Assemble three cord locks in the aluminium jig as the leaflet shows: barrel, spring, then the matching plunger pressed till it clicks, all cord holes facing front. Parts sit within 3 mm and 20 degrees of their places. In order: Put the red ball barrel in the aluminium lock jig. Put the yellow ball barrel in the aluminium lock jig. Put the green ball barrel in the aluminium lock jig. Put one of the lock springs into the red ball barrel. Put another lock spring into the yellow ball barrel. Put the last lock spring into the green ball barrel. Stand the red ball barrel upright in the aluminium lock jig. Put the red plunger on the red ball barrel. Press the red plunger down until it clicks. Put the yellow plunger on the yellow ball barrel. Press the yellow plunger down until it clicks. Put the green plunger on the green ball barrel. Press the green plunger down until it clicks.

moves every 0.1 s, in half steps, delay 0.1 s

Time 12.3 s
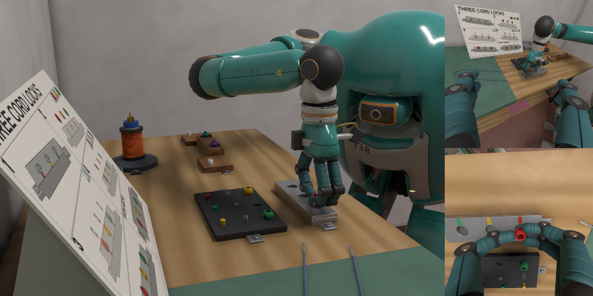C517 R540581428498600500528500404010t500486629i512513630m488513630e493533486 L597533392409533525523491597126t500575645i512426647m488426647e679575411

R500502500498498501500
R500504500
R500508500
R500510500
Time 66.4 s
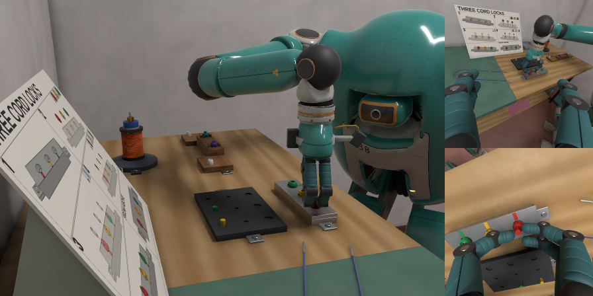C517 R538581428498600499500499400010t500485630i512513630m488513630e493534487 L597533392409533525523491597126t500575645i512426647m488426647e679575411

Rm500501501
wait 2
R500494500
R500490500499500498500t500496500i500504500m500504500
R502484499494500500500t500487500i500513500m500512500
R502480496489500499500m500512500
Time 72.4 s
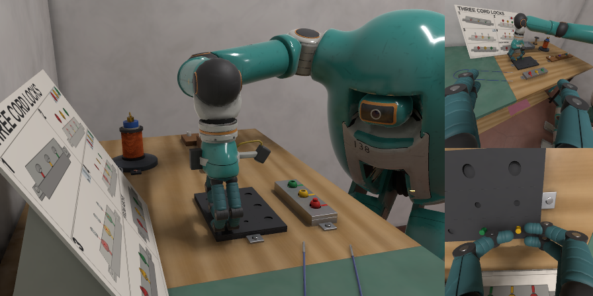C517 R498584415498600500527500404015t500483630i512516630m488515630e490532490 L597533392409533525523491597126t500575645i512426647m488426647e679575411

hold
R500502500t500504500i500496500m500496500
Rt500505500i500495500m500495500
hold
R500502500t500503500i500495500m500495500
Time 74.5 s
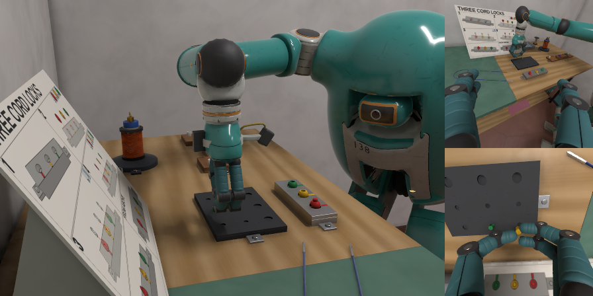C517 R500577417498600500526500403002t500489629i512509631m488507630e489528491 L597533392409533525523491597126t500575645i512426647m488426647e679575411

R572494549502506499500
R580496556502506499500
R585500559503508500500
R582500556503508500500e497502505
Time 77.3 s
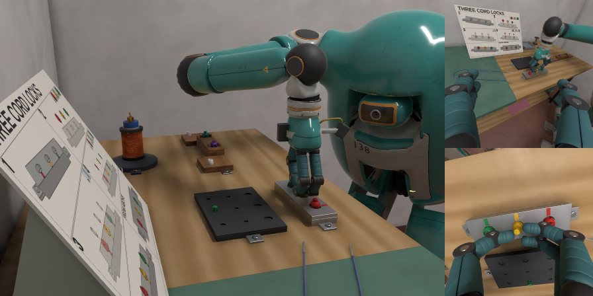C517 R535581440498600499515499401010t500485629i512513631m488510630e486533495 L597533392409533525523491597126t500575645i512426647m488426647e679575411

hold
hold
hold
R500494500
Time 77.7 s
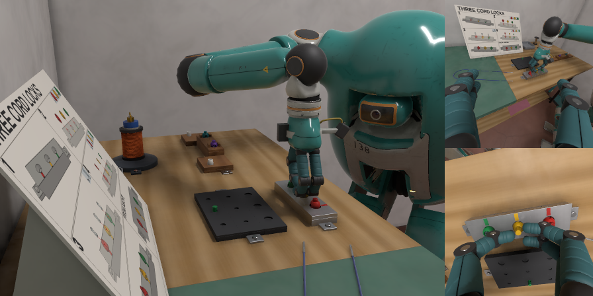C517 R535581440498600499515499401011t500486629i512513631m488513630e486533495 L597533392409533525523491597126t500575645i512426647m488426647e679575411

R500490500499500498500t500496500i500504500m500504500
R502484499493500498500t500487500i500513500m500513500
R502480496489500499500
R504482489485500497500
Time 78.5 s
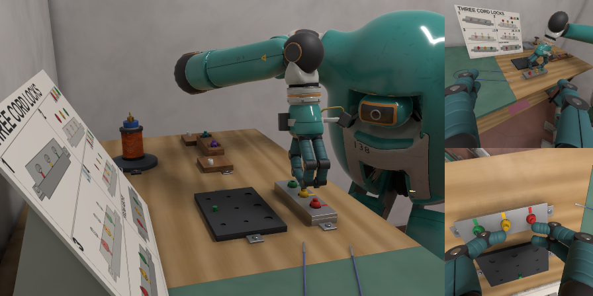C517 R537576434501598481515481403037t500472629i512526631m488526630e484532498 L597533392409533525523491597126t500575645i512426647m488426647e679575411

R507502481490500498500
R504504489494500500500
R500506497
R500510500
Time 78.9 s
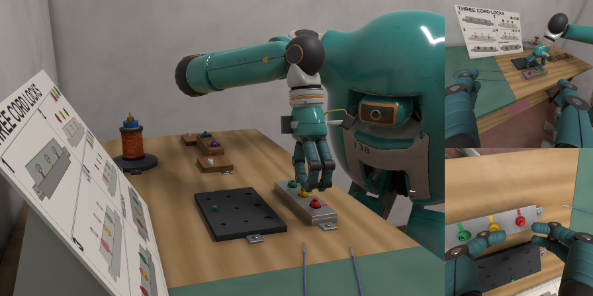C517 R538576430502597475515475404037t500472629i512526631m488526630e485534497 L597533392409533525523491597126t500575645i512426647m488426647e679575411

R500512500
R501514502
R500518503t500500501
R500522503
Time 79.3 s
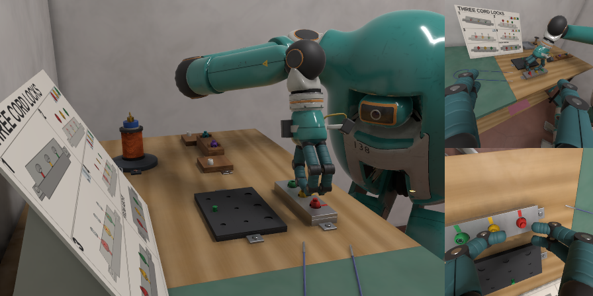C517 R538578430502597475515475404036t500473628i512526631m488526630e485535498 L597533392409533525523491597126t500575645i512426647m488426647e679575411

R500526503
R500526503t500498503
Rt500497504
R500516497t500496505
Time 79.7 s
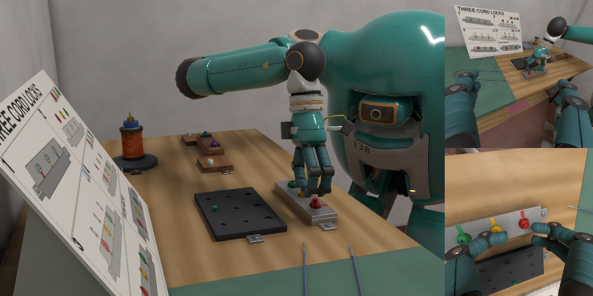C517 R538579431502597476515476404034t500475626i512526631m488526630e485535498 L597533392409533525523492597126t500575645i512426647m488426647e679575411

R500506494t500495506
R500498494t500495506
R502494496t500495505
R502490499
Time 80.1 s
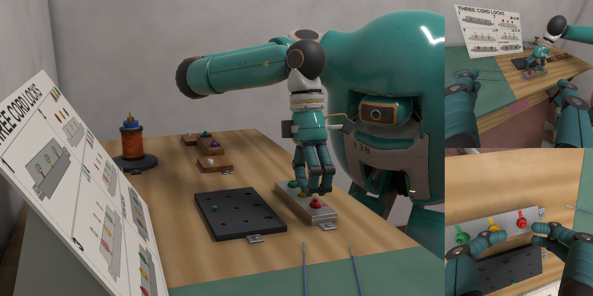C517 R538578430502597476515476404037t500473631i512526631m488526630e485535497 L597533392409533525523491597126t500575645i512426647m488426647e679575411

R498490501
R497492500t500499500
Rt500502497
hold
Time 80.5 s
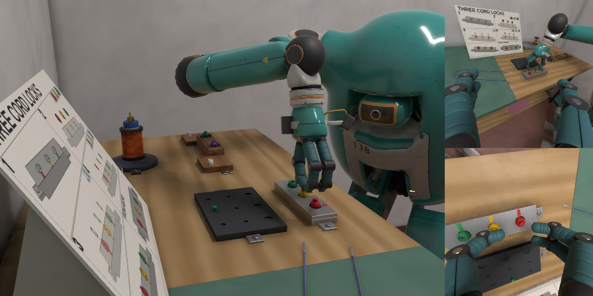C517 R538576430502597475515475404040t500470633i512526631m488526630e485534497 L597533392409533525523491597126t500575645i512426647m488426647e679575411

Rt500502497
R498500501t500505499i500496500m500496500
R490496501503502500500t500512499i500489500m500489500
R477494498504508499500t500501500i500499500m500499500
R455492497507514499500t500500499i500498500m500498500
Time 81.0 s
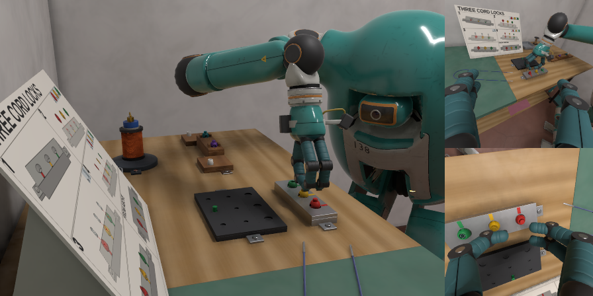C517 R536575430502597476514476404026t500478630i512521631m488521631e485534498 L597533392409533525523491597126t500575645i512426647m488426647e679575411

R434494497513520500500t500501500i500496500m500496500
R415494494514522498500t500503500i500495500m500495500
R405496494514522498500t500504500i500495500m500495500
R398498495513522500500t500504500e489482518
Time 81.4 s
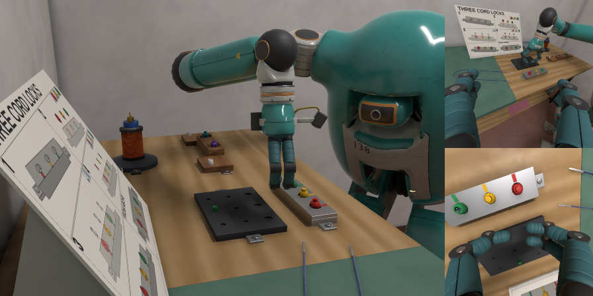C517 R521574429500599485499485401022t500479630i512518631m488518631e482532501 L597533392409533525523491597126t500575645i512426647m488426647e679575411

R401502496513522500500t500504500
R411510495513522500500t500500499i500499499
R424520494513522500500t500500499i500498499m500498499
R446524496510516502500i500499500m500499500
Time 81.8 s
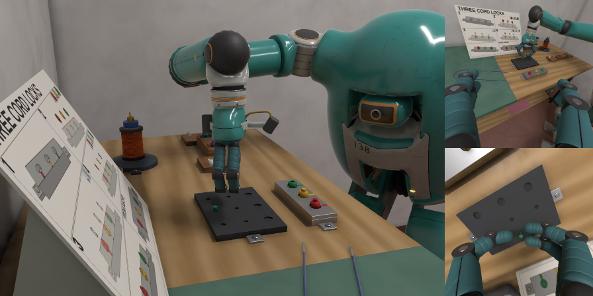C517 R501575429500600495482495402017t500482629i512516630m488516630e481529504 L597533392409533525523491597126t500575645i512426647m488426647e679575411

R467524499507510502500t500501500i500499500
R486520499
R496514498500502500500t500502500i500501500
R500508500
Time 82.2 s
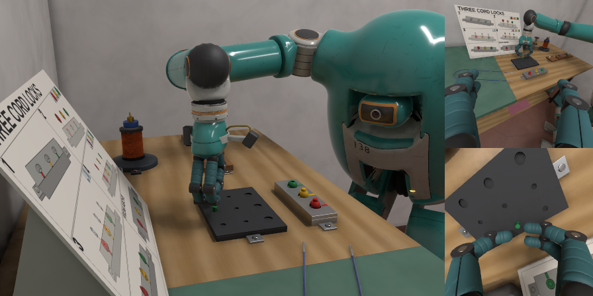C517 R494580429499600499476499403016t500482629i512515630m488515630e481531503 L597533392409533525523491597126t500575645i512426647m488426647e679575411

hold
R500500500
hold
R500502500
R498508501501502502500
R498514504
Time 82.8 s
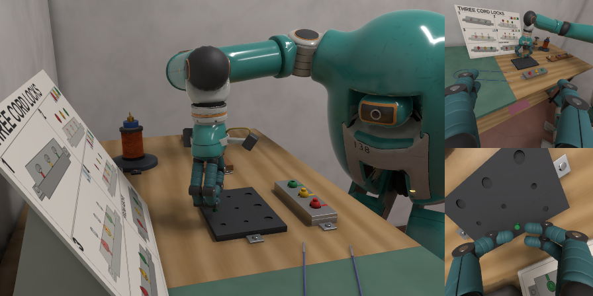C517 R494581429499600499476499403015t500483629i512516630m488515630e481531503 L597533392409533525523491597126t500575645i512426647m488426647e679575411

R498514504501500502500
R498512501
R500510500
R500510500
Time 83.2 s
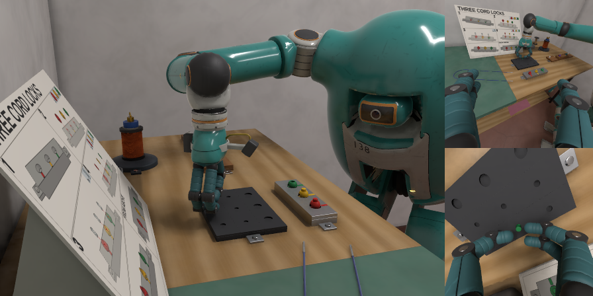C517 R494584429498600500475499403015t500483629i512516630m488515630e481533503 L597533392409533525523491597126t500575645i512426647m488426647e679575411

R500508500
R500506500
hold
hold
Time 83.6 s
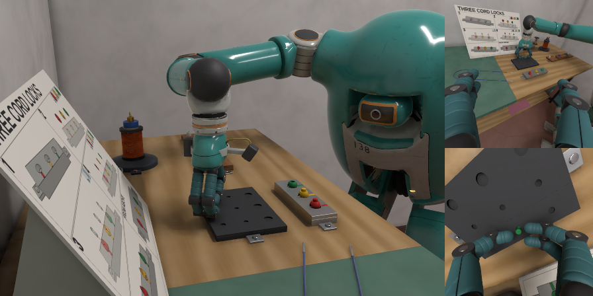C517 R494585429498600500475499403015t500483629i512516630m488515630e481533503 L597533392409533525523491597126t500575645i512426647m488426647e679575411

R500502500t500504500i500496500m500495500
hold
Ri500496500
Rt500503501i500496501m500495501
Rt500503501i500496501
Rt500503501i500496501m500496501
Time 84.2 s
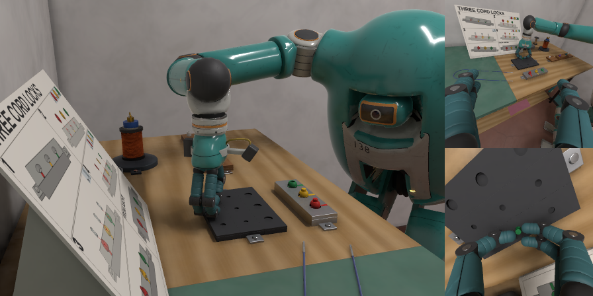C517 R494585429498600500475499403007t500487629i512512630m488510630e481533503 L597533392409533525523491597126t500575645i512426647m488426647e679575411

Rt500504500i500495500m500495500
Rt500500499i500499499m500499499
hold
R500504500
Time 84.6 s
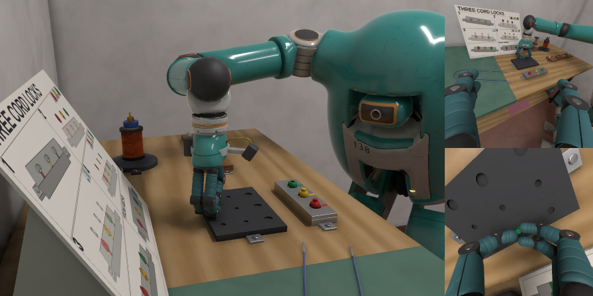C517 R494585429498600500475499403001t500490630i512509631m488506631e481533503 L597533392409533525523491597126t500575645i512426647m488426647e679575411

Rt500501500i500498500m500499500
Rm500499500
hold
hold
R500496500
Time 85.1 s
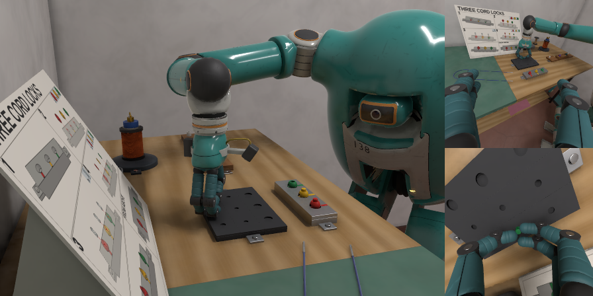C517 R494585429498600500475499403001t500489629i512509630m488505630e481533503 L597533392409533525523491597126t500575645i512426647m488426647e679575411

R500488500
R500468500
R501452502
R510462505500494500500
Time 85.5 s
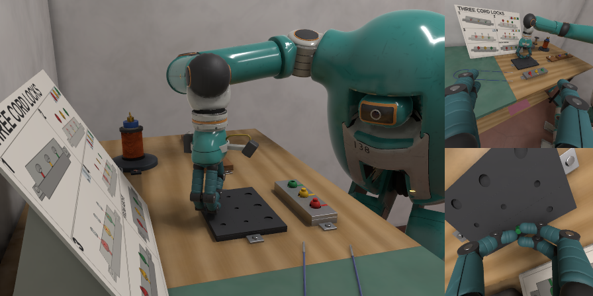C517 R494582429498600500475499403001t500489630i512509631m488505630e481532503 L597533392409533525523491597126t500575645i512426647m488426647e679575411

R520482511500486500500
R539492524501478502500e494492511
R558494537501470502500e492494515
R573494545500466500500e493500514
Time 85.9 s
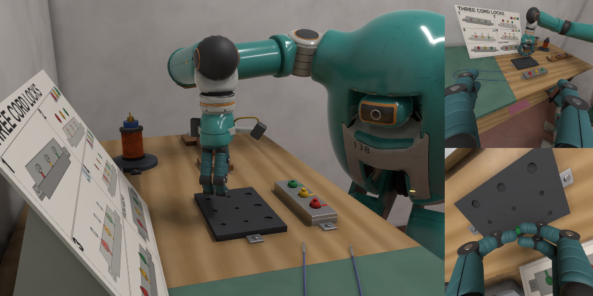C517 R499577432498600500484499401001t500489630i512509631m488505630e480529504 L597533392409533525523491597126t500575645i512426647m488426647e679575411

R581498551502464499500e495502512
R585500553502466499500
R584500552502466499500
R579504548502464499500
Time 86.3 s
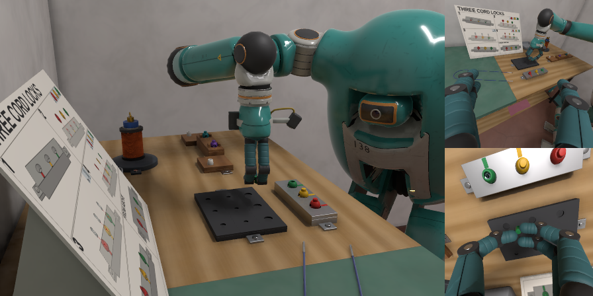C517 R513576441497600499507499400001t500489630i512509631m488505630e479529507 L597533392409533525523491597126t500575645i512426647m488426647e679575411

R565506542503466500500
R546508529503474500500
R527508516502484499500
R512506508502492499500
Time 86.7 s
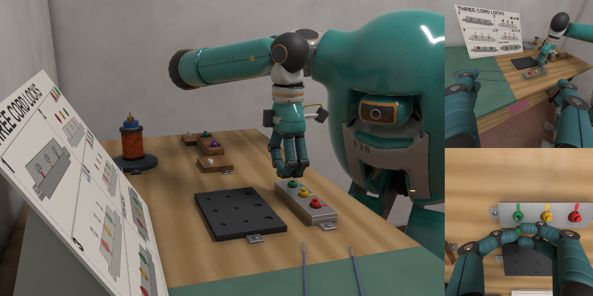C517 R530577451497600500533501406001t500489630i512509631m488505630e480531505 L597533392409533525523491597126t500575645i512426647m488426647e679575411

R504504502
hold
hold
hold
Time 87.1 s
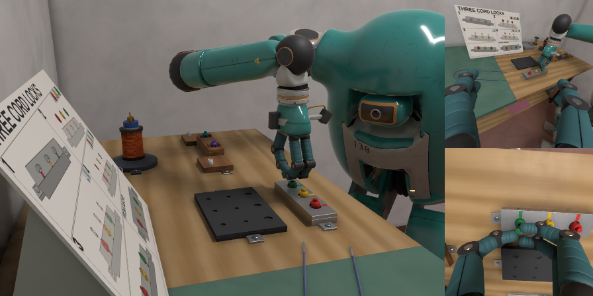C517 R532578452498600500537501407001t500489630i512509631m488505630e481532504 L597533392409533525523491597126t500575645i512426647m488426647e679575411

R502504499499498498500
R502510496497498497500
R502512496
R502512499
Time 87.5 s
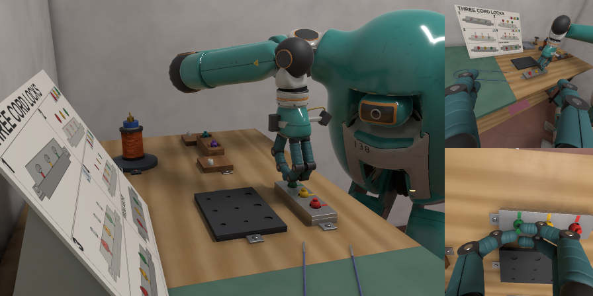C517 R532579451499600499538500407001t500489630i512509631m488505630e480533505 L597533392409533525523491597126t500575645i512426647m488426647e679575411

R500508500
R500506500
Ri500499500
Rt500499500i500501500m500501500
